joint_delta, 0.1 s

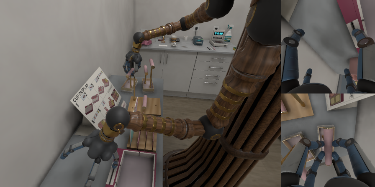R joints 83 71 -109 117 55 -73 94, 580 -431 176, 23 -1 -97, 59 -79 15, 40, tips 0 -29 178, 30 0 178, 0 31 177, -28 -1 178. L joints 78 -10 -60 120 -4 -87 -7, 604 338 118, 46 8 -88, -86 -22 -47, 195, tips 0 110 179, 110 0 179, 0 -110 179, -110 0 179. Torso joints 542. Base. Camera 352 667 719, 11 -82 -56, -99 -14 2

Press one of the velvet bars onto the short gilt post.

R500499499499500500500485t501509496i487493494m492490496r513506494 L500500500500500500499500m500500500r500500500 B500500500
